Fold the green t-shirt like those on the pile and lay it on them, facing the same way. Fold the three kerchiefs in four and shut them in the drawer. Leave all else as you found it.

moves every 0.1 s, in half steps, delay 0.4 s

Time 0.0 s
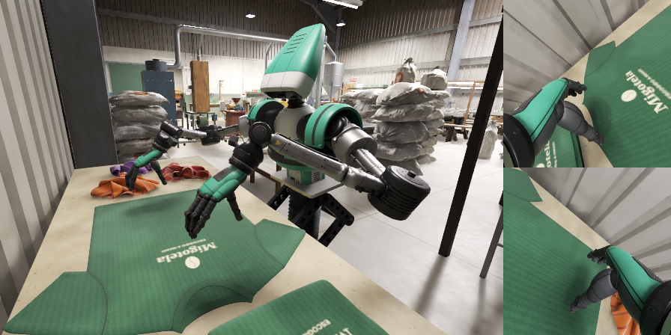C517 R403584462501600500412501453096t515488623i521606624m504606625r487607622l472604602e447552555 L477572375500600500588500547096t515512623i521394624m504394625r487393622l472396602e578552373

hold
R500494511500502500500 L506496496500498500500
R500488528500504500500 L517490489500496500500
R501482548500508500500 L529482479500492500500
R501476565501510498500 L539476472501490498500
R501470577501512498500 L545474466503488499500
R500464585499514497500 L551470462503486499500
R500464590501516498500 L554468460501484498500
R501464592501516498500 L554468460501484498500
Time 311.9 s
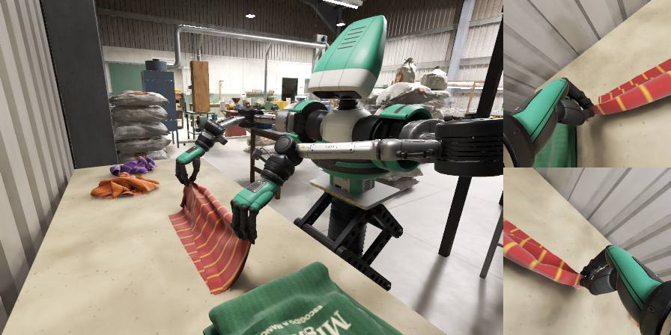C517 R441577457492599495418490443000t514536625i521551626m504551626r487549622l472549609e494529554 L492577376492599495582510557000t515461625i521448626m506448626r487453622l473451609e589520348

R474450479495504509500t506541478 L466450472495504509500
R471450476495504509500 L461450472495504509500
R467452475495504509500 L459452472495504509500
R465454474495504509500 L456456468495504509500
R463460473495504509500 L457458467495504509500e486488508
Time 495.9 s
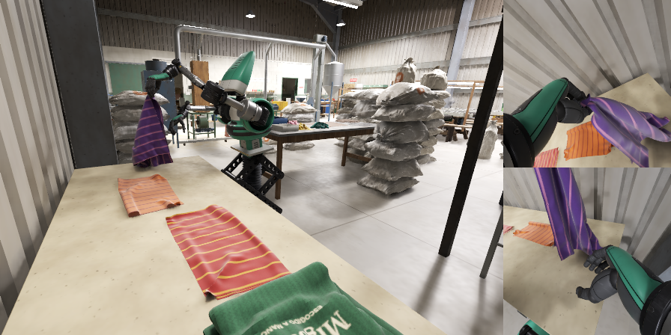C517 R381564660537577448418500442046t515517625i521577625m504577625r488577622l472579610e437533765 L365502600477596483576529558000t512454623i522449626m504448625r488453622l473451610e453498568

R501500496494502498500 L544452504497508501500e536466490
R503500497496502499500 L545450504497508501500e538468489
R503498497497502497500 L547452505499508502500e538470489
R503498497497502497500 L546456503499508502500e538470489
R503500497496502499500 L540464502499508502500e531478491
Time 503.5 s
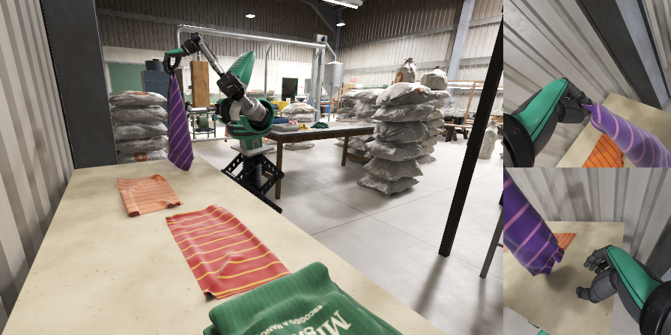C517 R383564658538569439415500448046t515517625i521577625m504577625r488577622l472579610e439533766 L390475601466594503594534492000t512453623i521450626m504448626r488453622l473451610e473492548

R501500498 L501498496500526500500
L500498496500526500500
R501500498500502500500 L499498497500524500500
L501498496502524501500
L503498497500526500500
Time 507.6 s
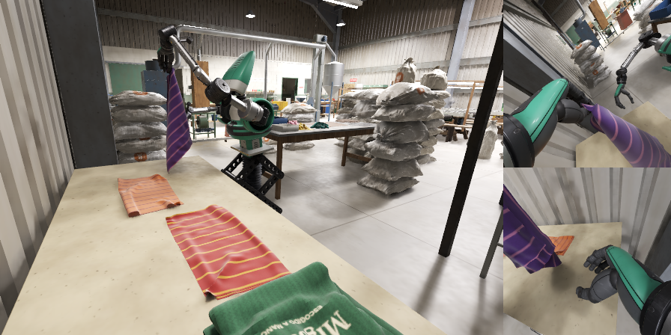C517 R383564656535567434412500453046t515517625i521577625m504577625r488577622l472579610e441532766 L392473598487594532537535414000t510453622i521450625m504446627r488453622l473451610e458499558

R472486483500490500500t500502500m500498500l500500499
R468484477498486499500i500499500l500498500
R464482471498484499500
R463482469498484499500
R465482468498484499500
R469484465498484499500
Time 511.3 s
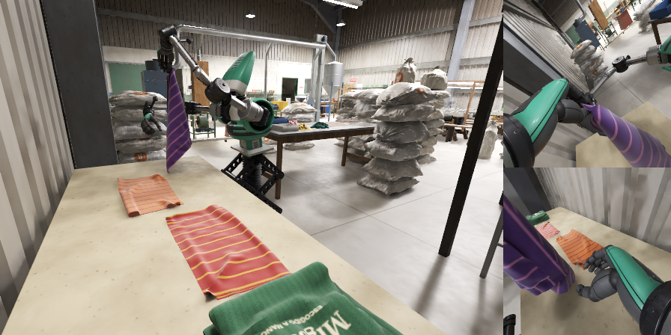C517 R358556615568569474465499406038t515521624i521573625m504573625r488574622l472576610e388529714 L392473598487594532537534414000t510453622i521450625m504446627r488453622l473451610e458499558

R507506477504474512500e499488442
R510508478501476513500
R515508478499476513500
R520508480499474513500
R523510483499474513500
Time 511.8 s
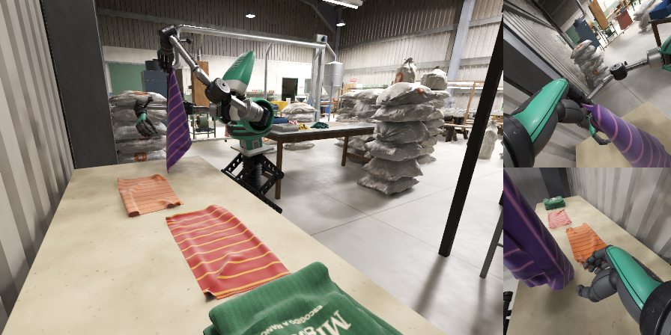C517 R358558608564576493489500401038t515520624i521573625m504573625r488574622l472576610e385527696 L392473598487594532537534414000t510453622i521450625m504446627r488453622l473451610e458499558

R523510483500474511500
R525510484498476510500
R526510488498478510500
R524508494500482506500
R519504494500488504500
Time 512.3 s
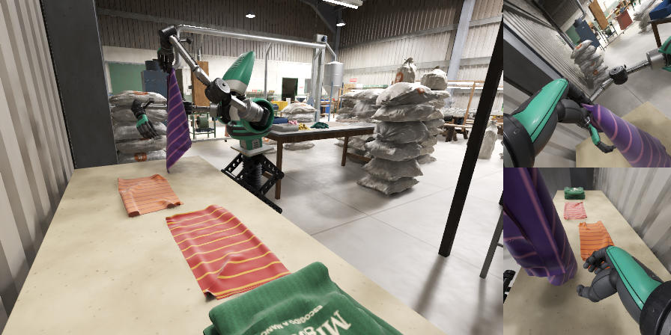C517 R363561604555583507514499401038t515520624i521573625m504573625r488574622l472576610e386527685 L392473598487594532537534414000t510453622i521450625m504446627r488453622l473451610e458499558

R511502498
R504500500499498502500
hold
R500498500
hold
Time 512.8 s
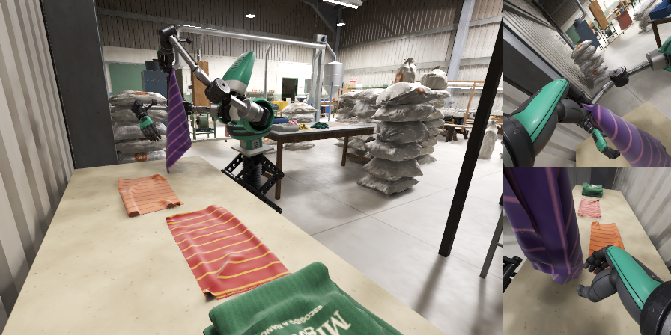C517 R368563602549586514527500404038t515520624i521573625m504573625r488574622l472576610e386527683 L392473598487594532537535414000t510453622i521450625m504446627r488453622l473451610e458499558

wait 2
R505500498
R510502495
R515506495
R517506494e498496506
R519506494
R522506500
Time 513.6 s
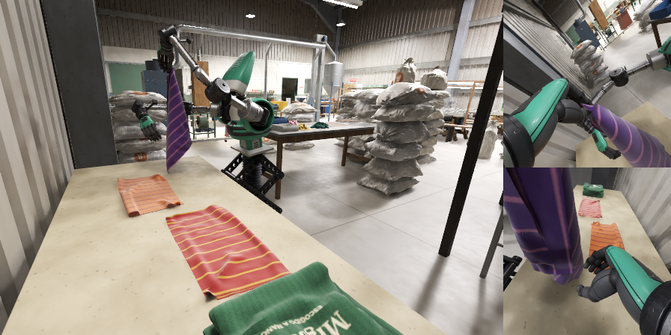C517 R368563601548587514528500404038t515520624i521573625m504573625r488574622l472576610e386527683 L392473598487594532537535414000t510453622i521450625m504446627r488453622l473451610e458499558

R521506506
R521504508
R522504509
R522504510
R519504512
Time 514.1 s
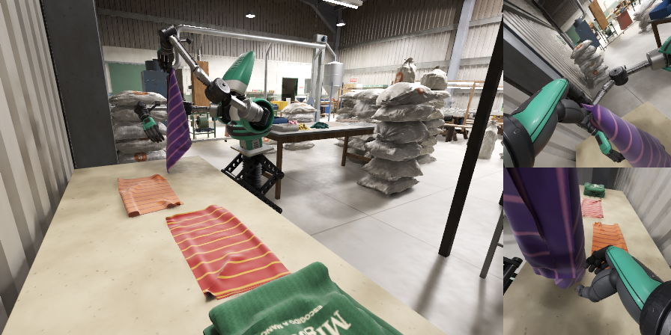C517 R373565600548587514528500404038t515520624i521573625m504573625r488574622l472576610e386527687 L392473598487594532537535414000t510453622i521450625m504446627r488453622l473451610e458499558

R520502510
R516500508
R512500507
R507500505
hold
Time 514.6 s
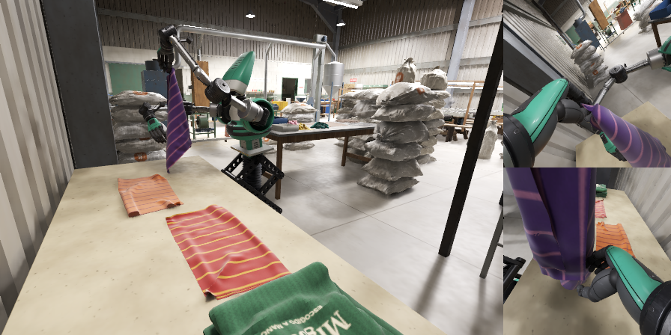C517 R378566603548587514528500404038t515520624i521573625m504573625r488574622l472576610e385528692 L392473598487594532537535414000t510453622i521450625m504446627r488453622l473451610e458499558

hold
hold
hold
hold
Rt500504500i500496500m500495500r500495500l501496500
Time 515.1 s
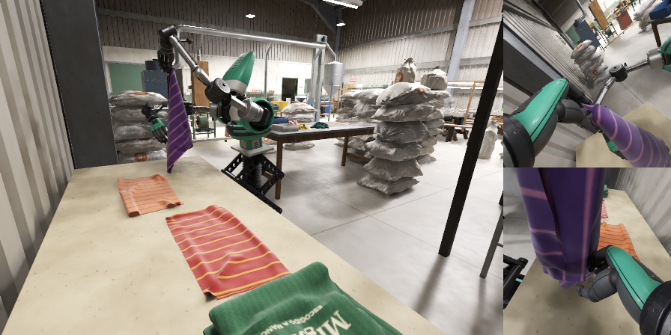C517 R381567604548587514527500404038t515520624i521573625m504573625r488574622l472576610e385528695 L392473598487594532537535414000t510453622i521450625m504446627r488453622l473451610e458499558

Rt500505500i500495500r500494500
R501500498t500505500i500495500m500495500r500494500l500496500
Rt500504500i500495500m500495500r500494500l500496500
Rt500504500i500495500m500495500r500494500l500495500
Rt500504500i500495500m500495500r500494500l500495500
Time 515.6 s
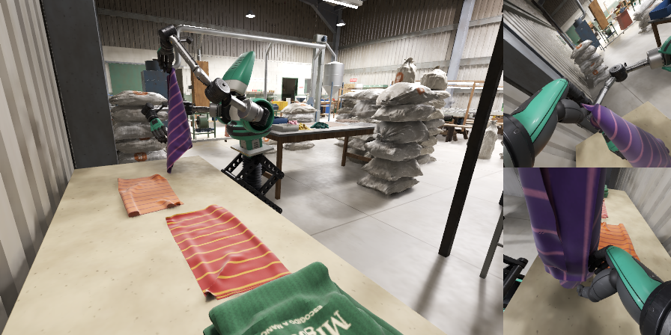C517 R381567604548587514528500404034t515522624i521571625m504570625r488572622l472574610e385528695 L392473598487594532537535414000t510453622i521450625m504446627r488453622l473451610e458499558

Rt500504500i500495500m500495500r500494500l500494500
Rt500504500i500495500m500495500r500494500l500494500
Rt500504500i500495500m500495500r500494499l500494500
Rt500505500i500495500m500495500r500494499l500494500
Rt500505500i500495500m500494500r500494500l500494499
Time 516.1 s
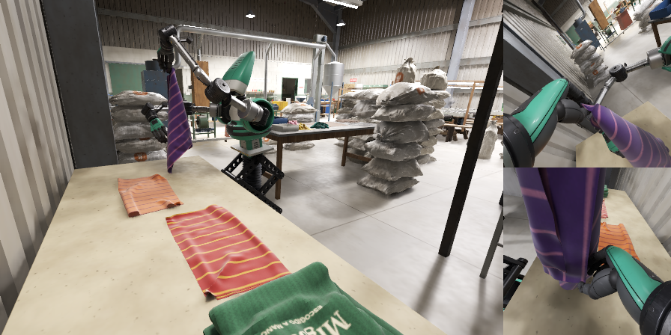C517 R381567604548587514528500404020t515529624i521563625m504563625r488562622l472567610e385528695 L392473598487594532537535414000t510453622i521450625m504446627r488453622l473451610e458499558

Rt499505500i500495500m500494500l500494499
Rt499505500i500494500m500494500r500495500l500494500
Rt500505500i500494500m500494500r500495500l500495500
Rt500505500i500494499m500495500l501495500
Rt500508499i500494498m500496499
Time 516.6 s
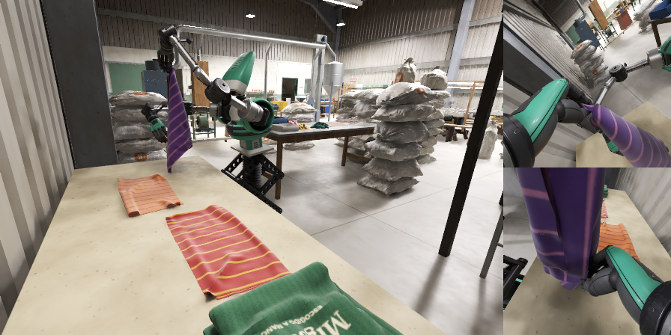C517 R381567604548587514528500404005t516536625i521556626m504554626r488553622l472557609e385528695 L392473598487594532537535414000t510453622i521450625m504446627r488453622l473451610e458499558

R503498499t501509498i500495498
Rt502524491i499487495m501492496l500499500
Rt504537482i497479491m502488493
R501500498t505542476i496475488m502486492
Rt505543476m501484491
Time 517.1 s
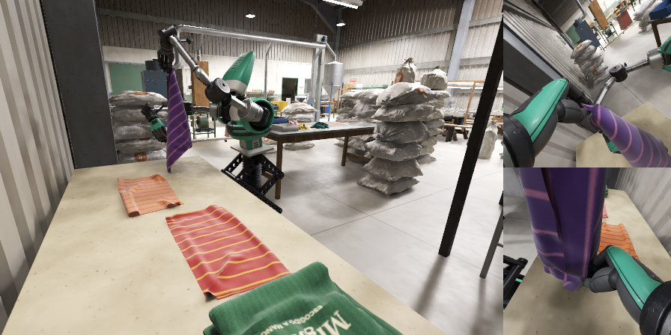C517 R381567604548587514527500404000t515537626i521551626m503550627r488547622l473549609e385528695 L392473598487594532537535414000t510453622i521450625m504446627r488453622l473451610e458499558

R501500498t507537478m501488493
Rt507536479
hold
R501498498
hold
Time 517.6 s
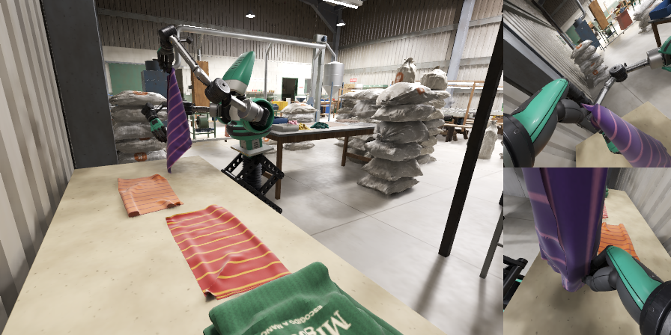C517 R381567603548587514528500404000t513544624i521548625m504547626r488547622l472549609e385528694 L392473598487594532537535414000t510453622i521450625m504446627r488453622l473451610e458499558

hold
hold
hold
hold
hold
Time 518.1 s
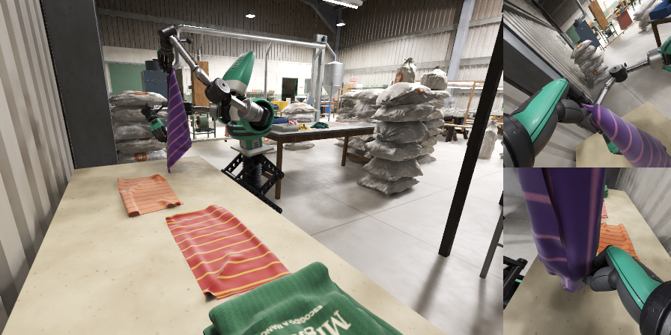C517 R381567603548587514528500404000t512545623i521547625m502547625r488547622l472549609e385528694 L392473598487594532537535414000t510453622i521450625m504446627r488453622l473451610e458499558

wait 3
R497496507500504500500e500494511 L503500499
R492492514501508498500e501490520 L504500495498500499500
R488486521501512498500 L507500492
R486484525501516498500 L509502493
R484482530499518497500 L510504491498500499500
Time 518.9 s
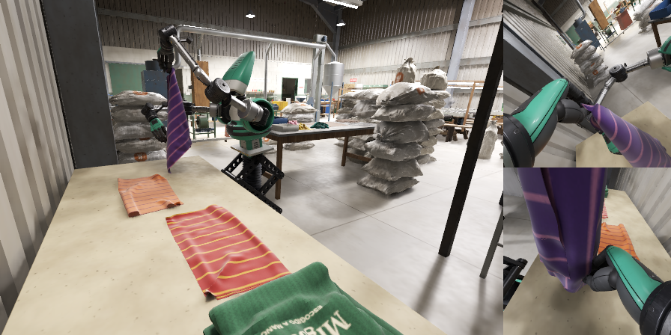C517 R381567603548587514527500404000t512545623i521548625m502547625r488547622l472549609e385528695 L392473598487594532537535414000t510453622i521450625m504446627r488453622l473451610e458499558

R481480533500520496500 L511504489
R480480535501520496500 L511504489498500499500
R481480533501520498500 L511504489498500499500
R482480530501518498500 L509504488
R486482527501516496500 L508504490498502499500
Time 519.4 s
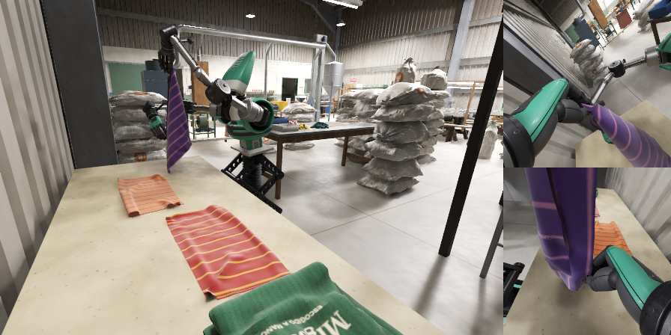C517 R378563608551586508516500401000t512545623i521547625m502547625r488547622l472549609e386526702 L393474596487594531537533413000t510453622i521450625m504446627r488453622l473451610e459500557

R488486521501514498500e507492526 L507502492
R489490517501510498500e509488523 L505500493498500499500
R495494509501506498500e506492513 L503500497
R499498502e502498505
R502500501500500500500e498504499
